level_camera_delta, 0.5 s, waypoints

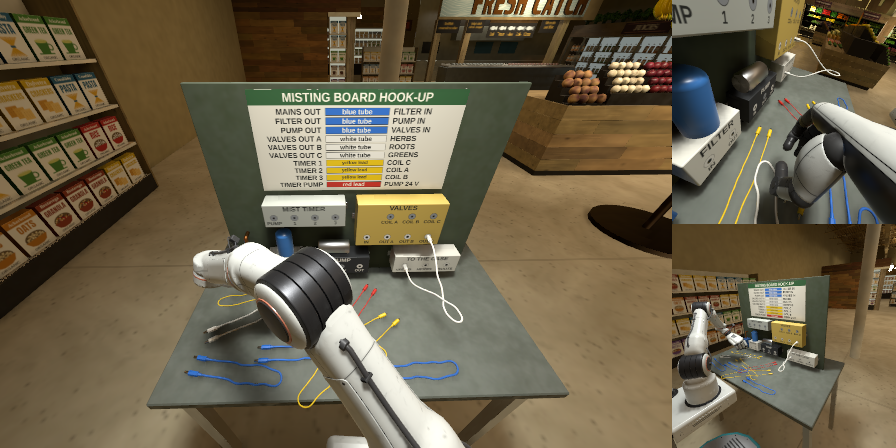R -183 691 555, -1 93 37, 100 0 3, 11, tips 25 44 155, 25 90 157, 9 62 105, -14 57 94, -31 56 85. Base. Camera 1584, 0 59 81, 100 0 0

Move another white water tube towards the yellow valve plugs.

R502560499500500500499t500500500i500500500m500500500r500500499l500500500 B500500500
